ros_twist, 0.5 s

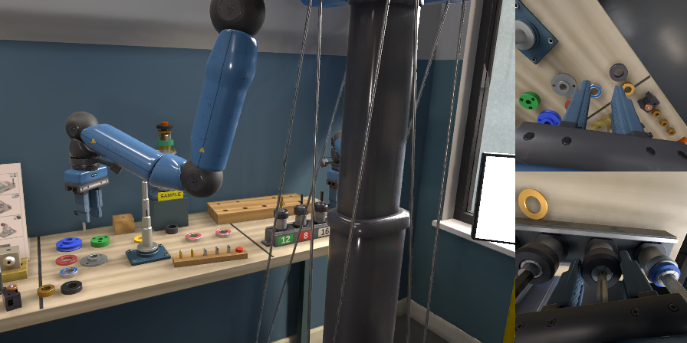R 331 -331 101, 0 0 -100, 22 -97 -1, 49. L 351 490 190, 0 -1 -100, -59 81 0, 30. Base. Camera -703 635 548, 83 -50 -24, -51 -86 2

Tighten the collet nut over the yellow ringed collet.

right_twist: {linear: {x: 0.000, y: 0.000, z: 0.017}, angular: {x: 0.00, y: 0.00, z: 0.00}}
right_gripper: {position: 0.064}
left_twist: {linear: {x: 0.000, y: 0.000, z: 0.000}, angular: {x: 0.00, y: 0.00, z: 0.00}}
left_gripper: {position: 0.030}
cmd_vel: {linear: {x: 0.000, y: 0.000}, angular: {z: 0.000}}
